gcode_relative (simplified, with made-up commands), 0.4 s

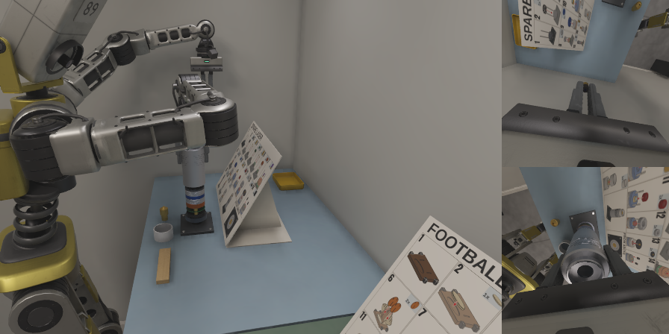R 387 -2 1082, 0 0 -100, 95 -31 0, 66. L 549 262 1233, 0 0 -100, -94 33 0, 10. Base. Camera 87 -863 1397, 47 81 -35, 87 -50 1

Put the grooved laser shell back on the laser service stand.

T1 G91 G1 X0.0 Y0.5 Z-14.9 A0.0 B0.0 C0.0 S55.7
T2 G91 G1 X0.0 Y0.0 Z0.0 A0.0 B0.0 C0.0 S0.0
